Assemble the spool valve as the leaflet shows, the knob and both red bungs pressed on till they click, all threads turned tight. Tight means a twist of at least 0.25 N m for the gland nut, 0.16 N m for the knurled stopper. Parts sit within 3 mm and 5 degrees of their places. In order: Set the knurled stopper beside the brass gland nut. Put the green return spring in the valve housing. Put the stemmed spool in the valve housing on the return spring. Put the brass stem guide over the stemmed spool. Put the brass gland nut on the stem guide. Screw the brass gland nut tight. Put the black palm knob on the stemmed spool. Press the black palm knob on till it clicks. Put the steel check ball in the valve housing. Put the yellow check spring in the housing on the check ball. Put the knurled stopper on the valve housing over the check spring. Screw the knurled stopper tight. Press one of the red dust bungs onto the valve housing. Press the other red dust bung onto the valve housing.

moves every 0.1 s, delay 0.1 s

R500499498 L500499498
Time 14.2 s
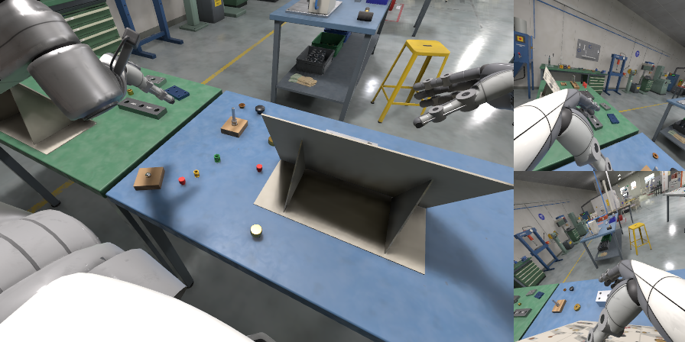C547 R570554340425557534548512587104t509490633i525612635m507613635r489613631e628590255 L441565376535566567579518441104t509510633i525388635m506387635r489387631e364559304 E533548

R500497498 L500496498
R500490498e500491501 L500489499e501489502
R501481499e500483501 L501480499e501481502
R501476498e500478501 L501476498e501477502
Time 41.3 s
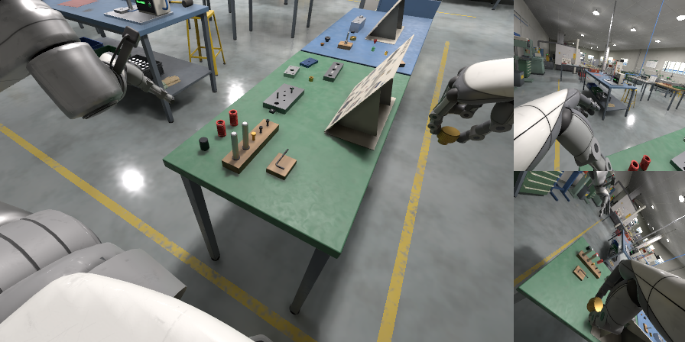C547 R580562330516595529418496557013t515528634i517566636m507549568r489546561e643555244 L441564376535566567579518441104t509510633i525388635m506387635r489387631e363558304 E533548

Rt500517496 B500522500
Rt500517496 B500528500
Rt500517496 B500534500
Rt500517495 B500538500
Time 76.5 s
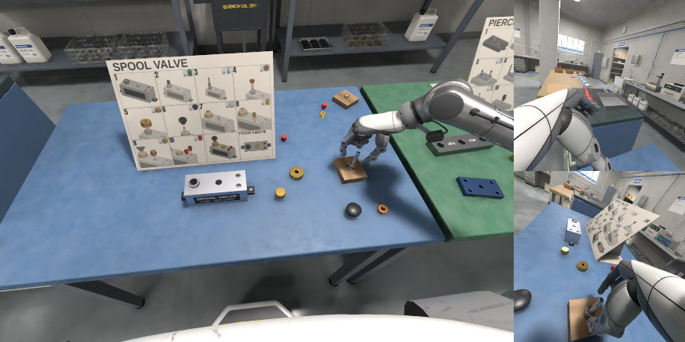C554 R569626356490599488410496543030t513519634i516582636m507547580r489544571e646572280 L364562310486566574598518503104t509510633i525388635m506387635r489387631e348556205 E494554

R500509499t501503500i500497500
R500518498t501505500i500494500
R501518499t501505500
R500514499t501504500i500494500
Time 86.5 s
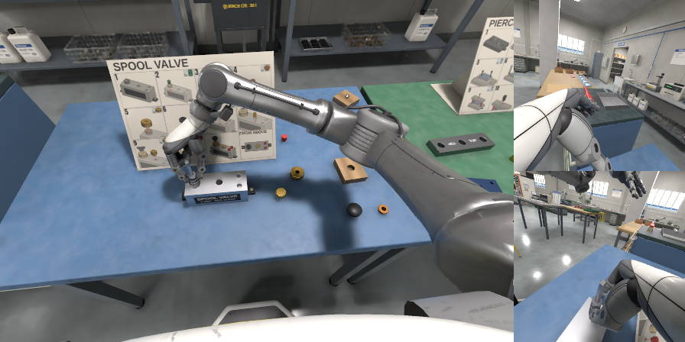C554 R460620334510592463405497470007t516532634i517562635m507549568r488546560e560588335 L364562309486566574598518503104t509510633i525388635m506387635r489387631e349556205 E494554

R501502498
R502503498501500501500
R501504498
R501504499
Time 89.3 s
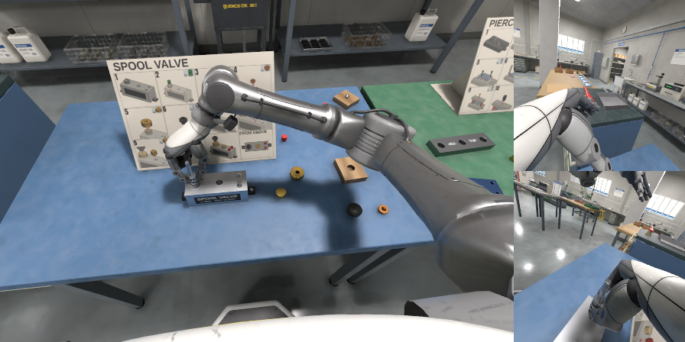C554 R460621333505596473405496469006t516532634i517562635m507549568r488546560e564589334 L364562309486566574598517503104t509510633i525388635m506387635r489387631e349556204 E494554

R500503499
R500504499
R501504499
R501504499
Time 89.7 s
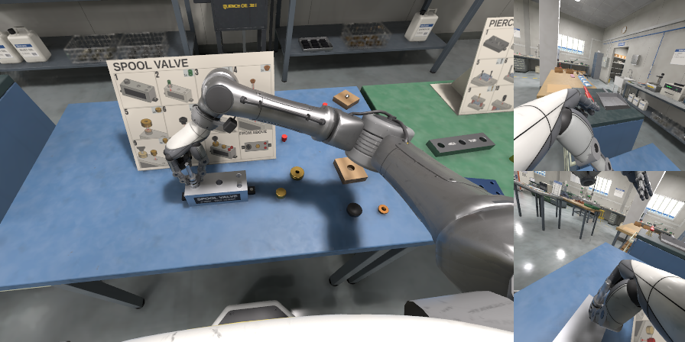C554 R460623333505596473405496469006t516533634i517562635m507549568r488546560e563590334 L364562309486566574598518503104t509510633i525388635m506387635r489387631e349556205 E494554

R501504499
R502506499
R502507499
R501507499
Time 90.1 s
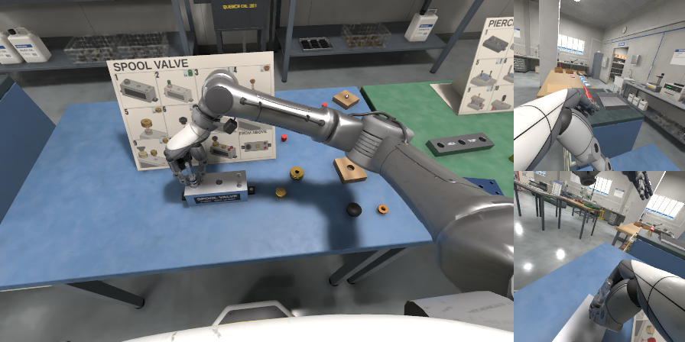C554 R459623334505596473405496469006t516533634i517562635m507549568r488546560e563591334 L364562310486566574598518503104t509510633i525388635m506387635r489387631e348556205 E494554

hold
R502507499
Rt502516496
Rt502516496
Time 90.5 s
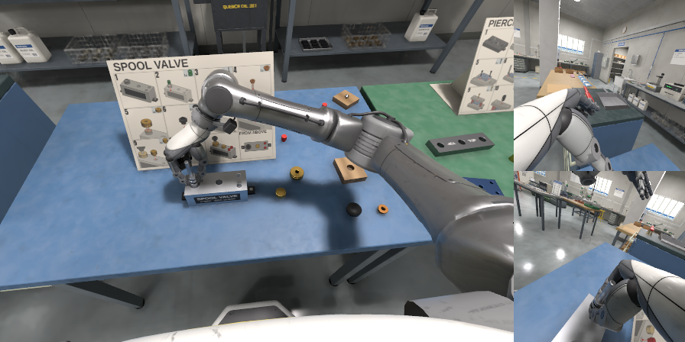C554 R459623334505596473405496469006t516532634i517561635m507549568r488546560e563590334 L364562310486566574598518503104t509510633i525388635m506387635r489387631e348556205 E494554

R502504499t502516496
R501501499t502516496
R501499499t502516496
R501497499t502516496
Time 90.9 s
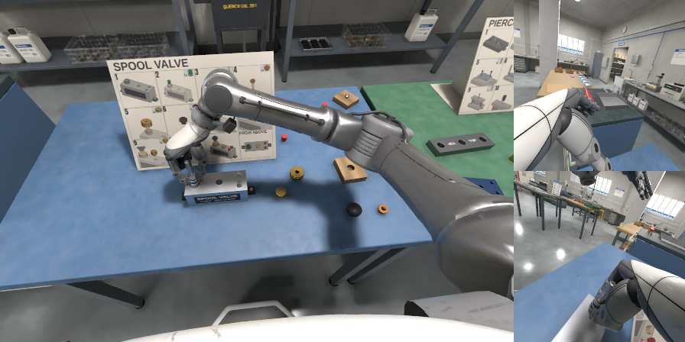C554 R459623334505596473405496469006t516532634i517561635m507549568r488546560e563590334 L364562310486566574598518503104t509510633i525388635m506387635r489387631e349556205 E494554

R501495499t502516495
R501493498t502516495
Rt502516495
R501497499t502516495
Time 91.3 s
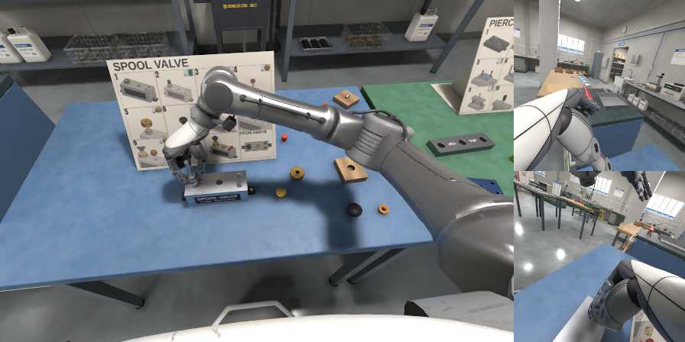C554 R459621333505596473405496469006t516533634i517562635m507549568r488546560e563589334 L364562309486566574598518503104t509510633i525388635m506387635r489387631e349556205 E494554

Rt502516495
Rt502516495
Rt502516495
Rt502516495
Rt502516495
R502497499502500501500t502516495
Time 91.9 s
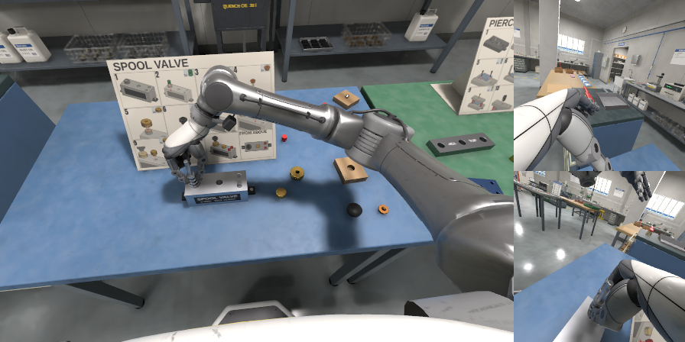C554 R459621333505596473405496469006t516533634i517562635m507549568r488546560e563589334 L364562309486566574598518503104t509510633i525388635m506387635r489387631e349556205 E494554

R503496499503500501500t502516495
R502497499503500501500t502516495
R501498499t502516495
Rt502516495
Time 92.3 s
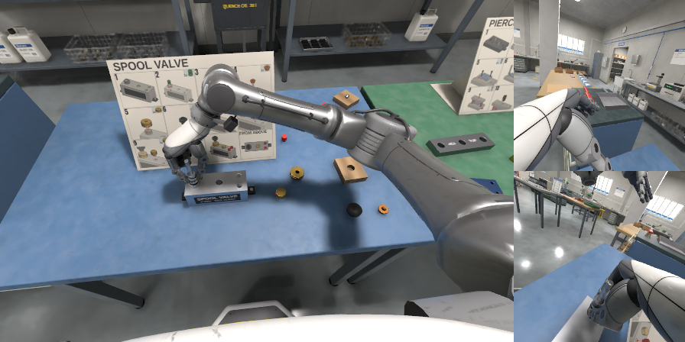C554 R460620334504597477405496469006t516533634i517562635m507549568r488546560e564589334 L364562309486566574598518503104t509510633i525388635m506387635r489387631e349556205 E494554

Rt502516495
Rt501516495
Rt501516495
R501500499t501516495
R501505499t501516495
R501510499t501516495
R501510499t501516495
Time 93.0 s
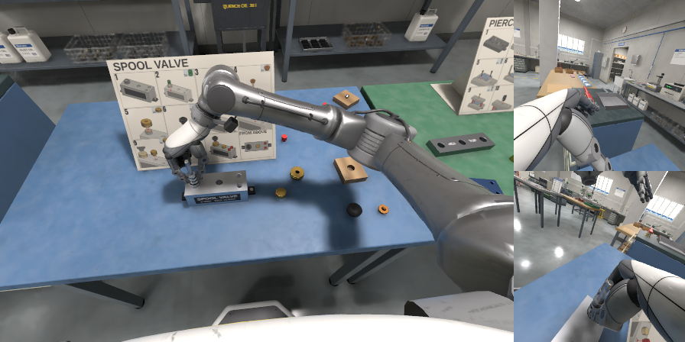C554 R460622334504597477405496469006t516533634i517562635m507549568r488546560e564590334 L364562309486566574598518503104t509510633i525388635m506387635r489387631e349556205 E494554

R502507499t501516495
R502507498t501516496
R502508499t501516496
R502509499t501516496
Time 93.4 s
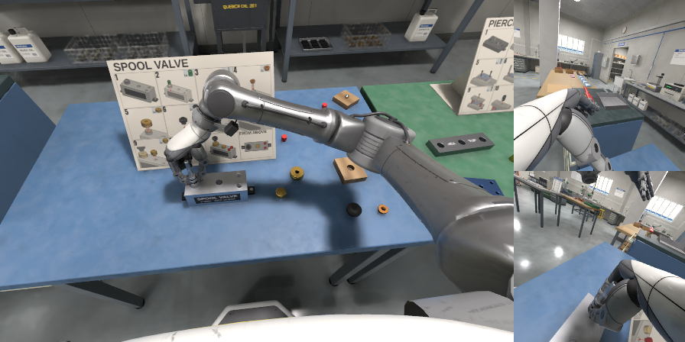C554 R459623334503597477405496469006t516533634i517562635m507549568r488546560e564591334 L364562310486566574598518503104t509510633i525388635m506387635r489387631e349556205 E494554

R502508498t501516495
Rt502517495
Rt502517495
Rt502517496
R502504498t502517496
R502501498t502517496
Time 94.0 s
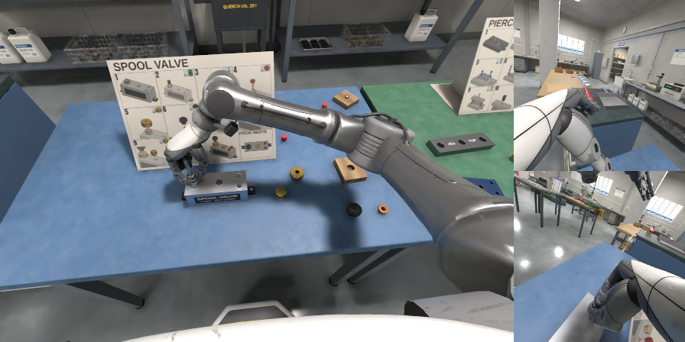C554 R459624334503597477405496469007t515532634i517561635m507549568r488546560e564591334 L364562310486566574598518503104t509510633i525388635m506387635r489387631e349556205 E494554

R502499498t502517495
R502497498t502517495
R501495499t502517495
R501494499t502517495
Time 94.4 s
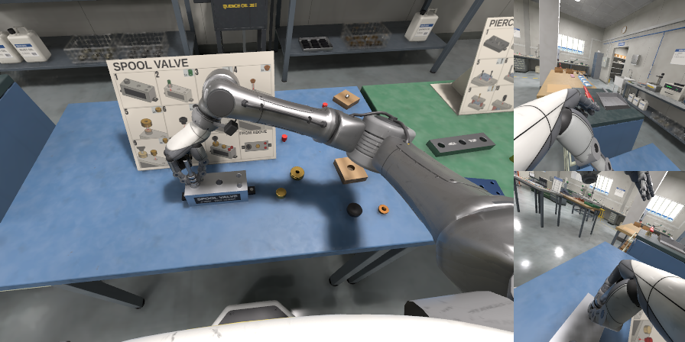C554 R460623334504597477405496469007t515532634i517562635m507549568r488546560e564590333 L364562309486566574598518503104t509510633i525388635m506387635r489387631e349556205 E494554

R501495499t502517495
Rt502517495
R501498499t502517495
Rt502517495
Rt502517495
Rt502517495
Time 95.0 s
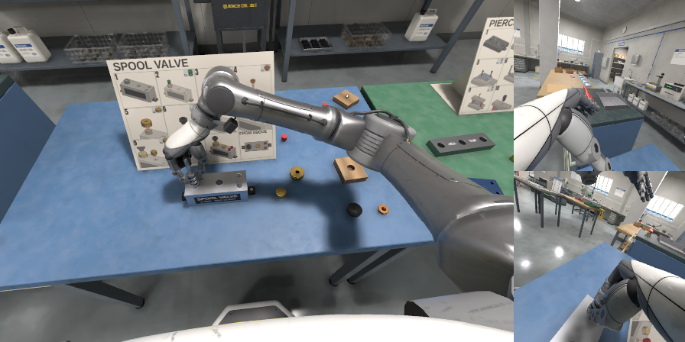C554 R460622334504597477405496469007t515532634i517562635m507549568r488546560e564590334 L364562309486566574598518503104t509510633i525388635m506387635r489387631e349556205 E494554

R501499499501500501500t502517495
R501499499504500503500t502517495
R502499499508500505500t502517495
R502500498510500506500t502517495
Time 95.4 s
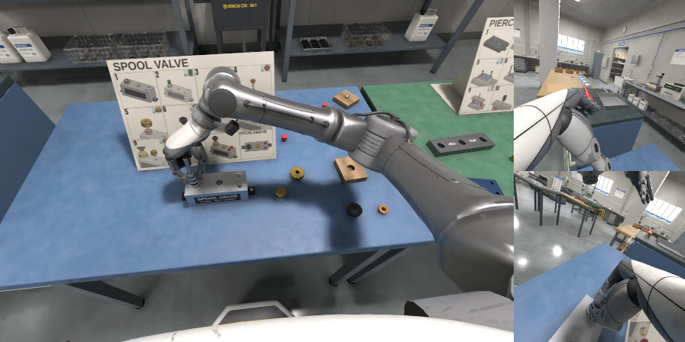C554 R459622334501598481405495469007t515532634i517562635m507549568r488546560e565590334 L364562309486566574598517503104t509510633i525388635m506387635r489387631e349556204 E494554

R502500498509500505500t502517495
R501500499506500503500t502517495
R501500499t502517495
R501500499500500501500t502517495
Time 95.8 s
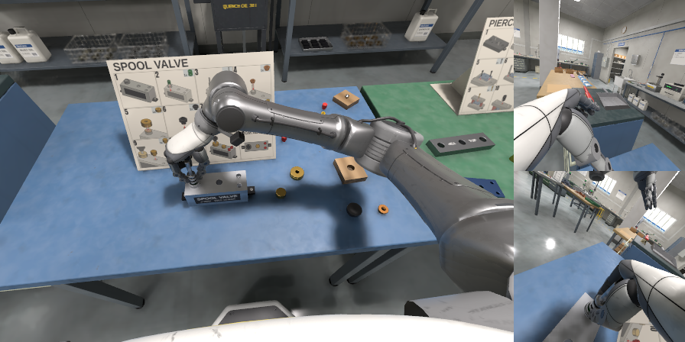C554 R459622334495600492406493468007t515532634i517562635m507549568r488546560e568592332 L364562309486566574598518503104t509510633i525388635m506387635r489387631e349556205 E494554

R501499499t502517495
Rt502517495
Rt502517495
Rt502517495
R501501499500500499500t502517495
R501502499499500499500t502517495
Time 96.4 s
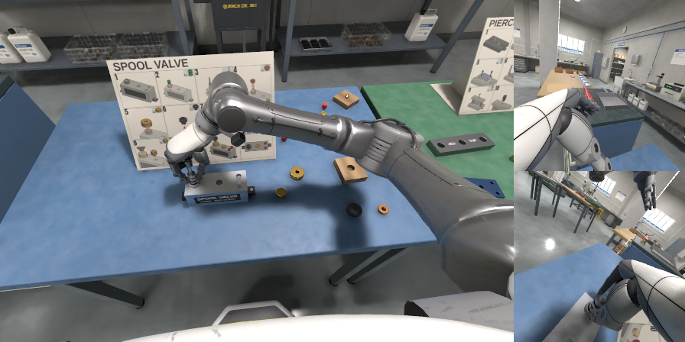C554 R459622334494599492406492468007t515532634i517562635m507549568r488546560e569593332 L364562309486566574598518503104t509510633i525388635m506387635r489387631e349556205 E494554

R501502499t502517495
R501502499t502517495
Rt502517495
Rt502517495
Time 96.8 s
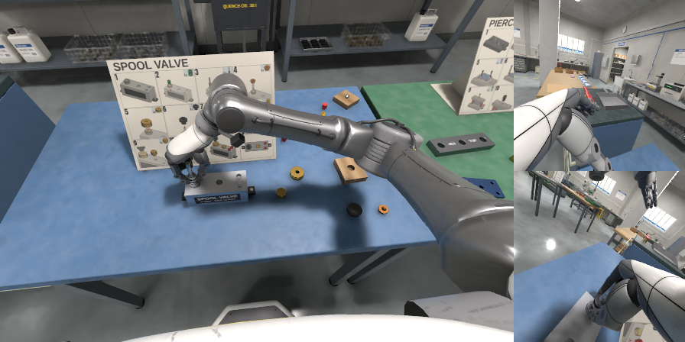C554 R459623334495599491406492468007t515532634i517562635m507549568r488546560e568593332 L364562309486566574598518503104t509510633i525388635m506387635r489387631e349556205 E494554

Rt502517495
Rt502517495
Rt501513497i502488496
R502499500t500504499i500496499
R503499500t500499500i500501500
R504499500
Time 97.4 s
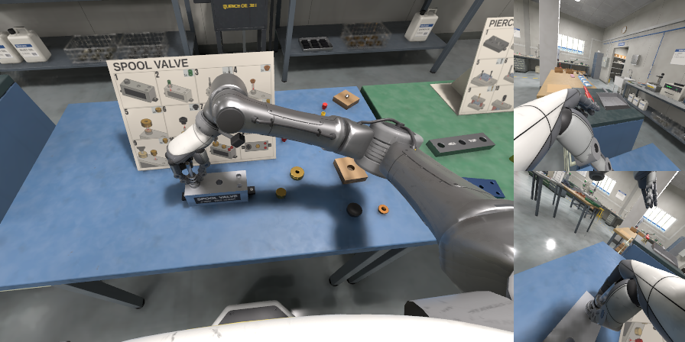C554 R460623334495599491406492468008t515531634i517563636m507549568r488546560e569593332 L364562309486566574598518503104t509510633i525388635m506387635r489387631e349556205 E494554

Rt500499500
Rt500499500i500500499
Rt500499500i500499499
hold
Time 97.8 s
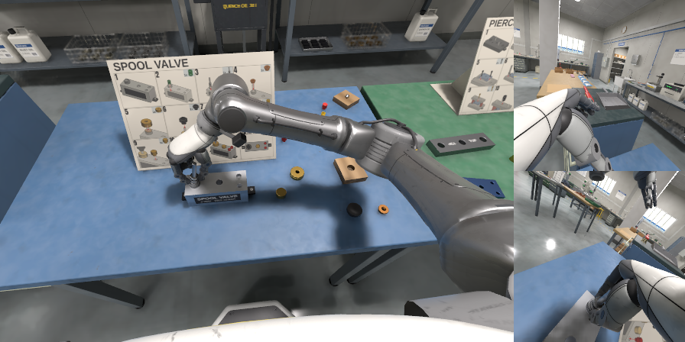C554 R460623335495599491406492468011t515530634i517565635m507549568r488546560e569593332 L364562309486566574598518503104t509510633i525388635m506387635r489387631e349556205 E494554

hold
R501498499t500498500i500500499
R501496498i499505500m500499503r500499503
R501494498t500499500i499507500m500499504r500499506
R500494498t500501500m500499508
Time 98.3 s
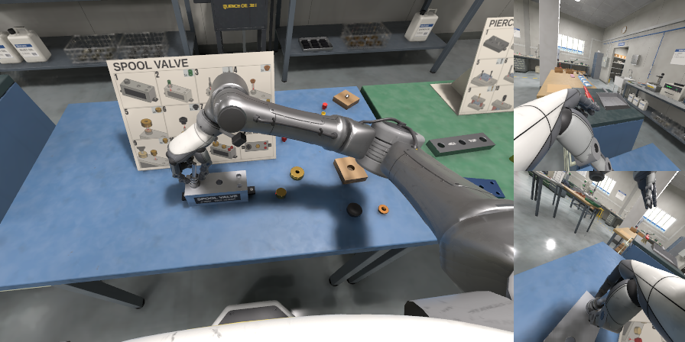C554 R460622334495599491405492468014t515528634i516569635m507548571r488545563e569592332 L364562309486566574598518503104t509510633i525388635m506387635r489387631e349556205 E494554

R500496498m500500505r501499506
R500498498m500501504r501499505
R500499498i500499500m500500502r501498505
R500499498m500500503r500499503
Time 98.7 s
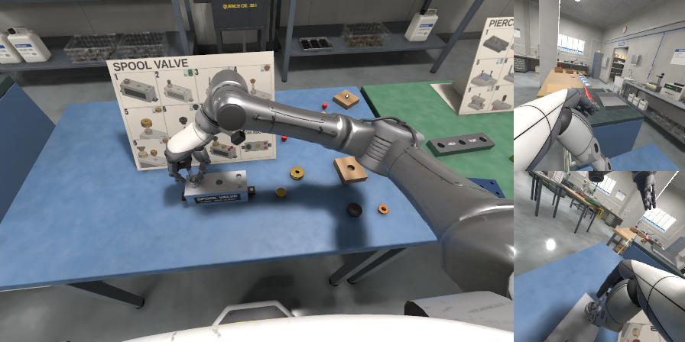C554 R460621334495599491405493468014t515529634i516573635m507548576r489544570e569592332 L364562309486566574598518503104t509510633i525388635m506387635r489387631e349556205 E494554

hold
Rm500500502
Rm500500502
hold
R501497499t500498500i500502500
R501483499t499495500i500505500
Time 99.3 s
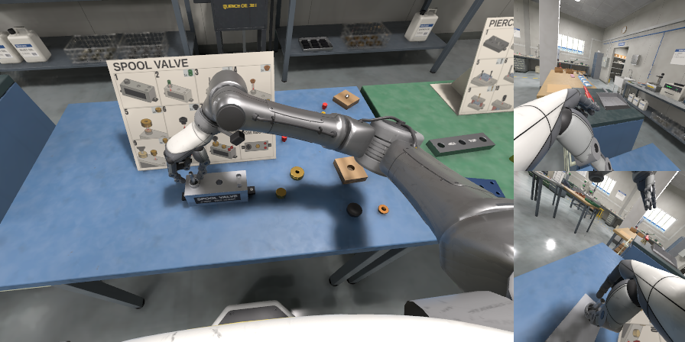C554 R459621334495599491406492468014t515529634i516572635m507547580r489543571e568592332 L364562309486566574598518503104t509510633i525388635m506387635r489387631e349556205 E494554

R503469499t499492500i500509500
R514464498501500500500t498490500i500511500
R528468497502501500500t499491500i500509500
R541484495503502500500
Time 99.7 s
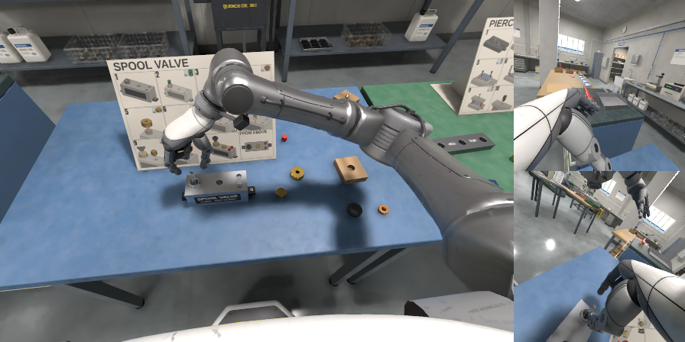C554 R466607333495600493405493469030t513519634i516584635m507548580r489543571e574585335 L364562309486566574598517503104t509510633i525388635m506387635r489387631e349556205 E494554

R551501494504501501500
R555509493504501501500
R554510493503502500500
R554510493503502500500
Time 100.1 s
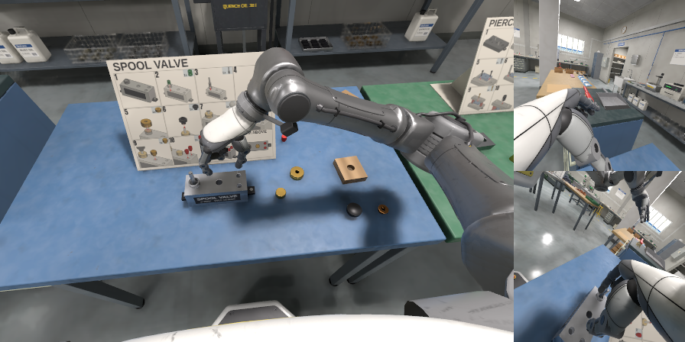C554 R487609331493600499405493471034t513516634i516585635m507548580r489543571e596587327 L364562309486566574598518503104t509510633i525388635m506387635r489387631e348556204 E494554

R554510493504501500500
R555510494504501500500
R555510493504501500500
R555511493504502500500
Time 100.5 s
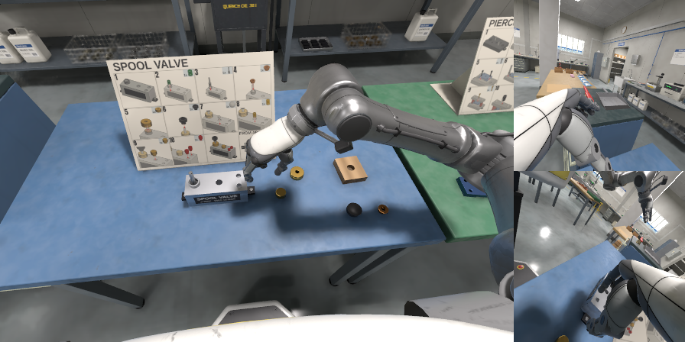C554 R511614329492599506404494473034t513516634i516585635m507548580r489543571e620585312 L364562310486566574598517503104t509510633i525388635m506387635r489387631e348556204 E494554

R554510494504502500500
R548509494503501500500e539486458
R540508495503500500500e522514458
R537507496503501500500e497565449
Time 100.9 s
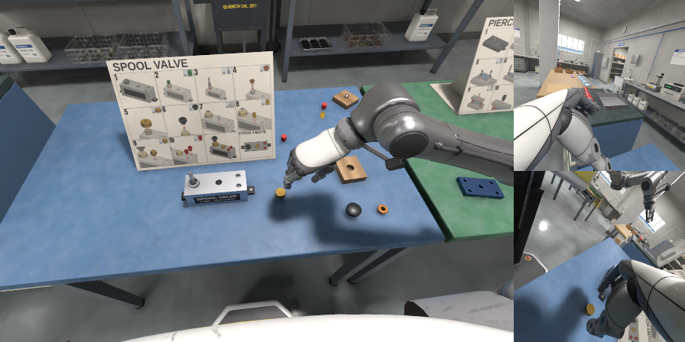C554 R531617327491599512404495474034t513516634i516585635m507548580r489543571e636583292 L364562310486566574598518503104t509510633i525388635m506387635r489387631e348557205 E494554

R543508495503502500500e474594440
R550510494503502500500e482566441
R553511493503502499500e505519448
R553511493504502499500e523488452
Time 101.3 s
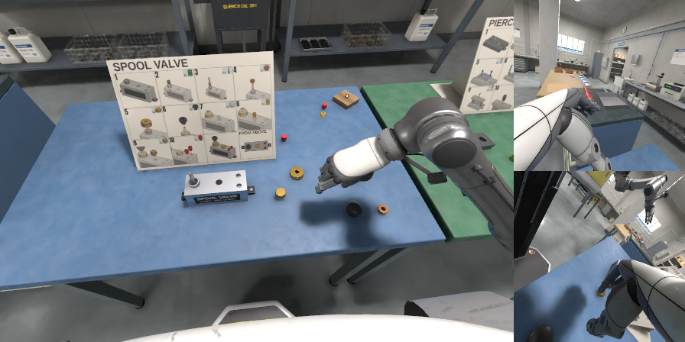C554 R549620326489598517403493476034t513516634i516585635m507548580r489543571e631609272 L364562310486566574598517503104t509510633i525388635m506387635r489387631e348556205 E494554

R554511493504502499500
R554511494504502499500
R551514494504502499500
R546517495504502500500
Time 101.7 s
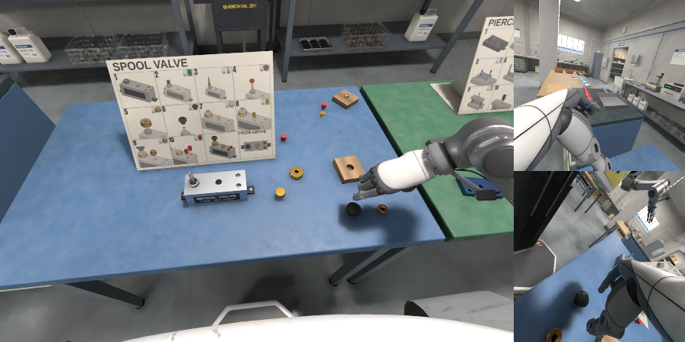C554 R575626323490596525402495479034t513516634i516585635m507548580r489543571e640602245 L364562310486566574598518503104t509510633i525388635m506387635r489387631e348556205 E494554

R532517496503501500500
R517516497
R506510499
hold
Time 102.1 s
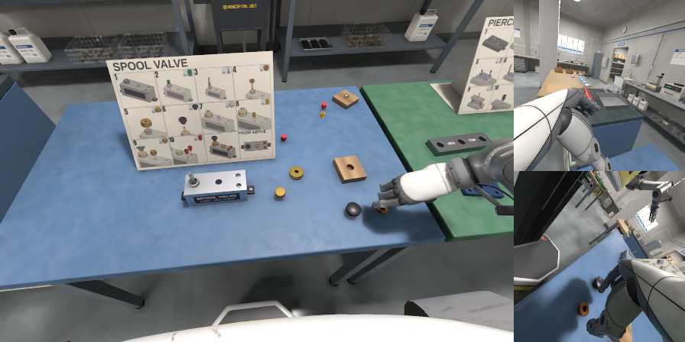C554 R584633322489596527402495479034t513516634i516585635m507548580r489543571e640602237 L364562310486566574598518503104t509510633i525388635m506387635r489387631e348556205 E494554

R500500499
hold
hold
R501500499
R501501499t501504500i500498500
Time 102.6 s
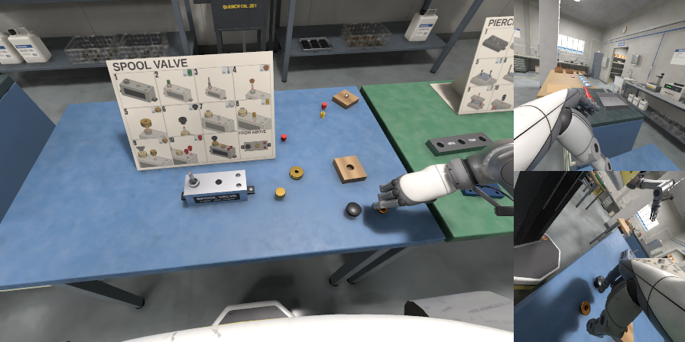C554 R584633322490596527402496479034t513516634i516585635m507548580r489543571e640602237 L364562310486566574598518503104t509510633i525388635m506387635r489387631e348556205 E494554

R500509499t501507500i500495500
R500517499e492510496
R500517500t501504500i500495500
R500513499t501503500i500495500
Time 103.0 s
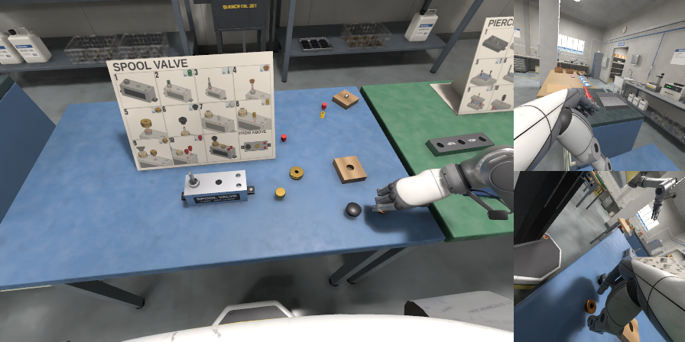C554 R584639323490596527402495479025t514523634i516581635m507548580r489543571e638606236 L364562310486566574598518503104t509510633i525388635m506387635r489387631e348556205 E494554

R500507499t501503500i500495500
Rt501504500i500495500
Rt501504500i500495500
Rt501505500i500495500
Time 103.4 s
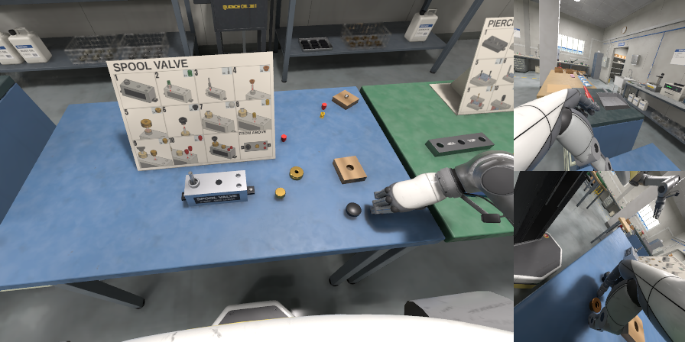C554 R584641323490596527402496479019t514526634i516575635m507547580r489543571e637606236 L364562310486566574598518503104t509510633i525388635m506387635r489387631e348556205 E494554

Rt501505500i500495500
Rt501505500i500495500
Rt501506500i500495500
Rt501506500i500495500
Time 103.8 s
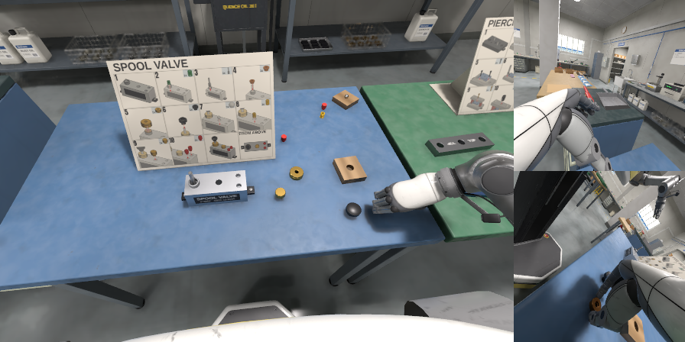C554 R584641323490596527402496479013t515529635i517569636m507548580r489543571e637606236 L364562310486566574598518503104t509510633i525388635m506387635r489387631e348556205 E494554

Rt500503499i500498499
Rt501508498i501493498m500499499r500500499
Rt501512496i502489496m500500496r500500497
Rt501514496i502488496
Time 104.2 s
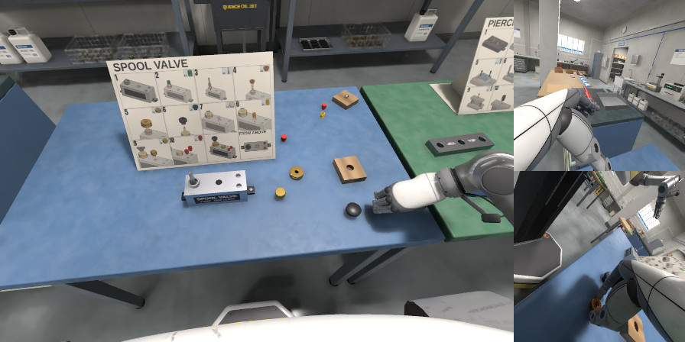C554 R584641323490596527402496479011t515530634i517568635m507547579r489543570e637606236 L364562310486566574598518503104t509510633i525388635m506387635r489387631e348556205 E494554

Rt501514496i502487496m500500497r500500497
Rt501510498i501492498m500500497r500500497
Rt500507499i500495499m500500497r500500497
Rt500507499m500500497r500500497e513481500
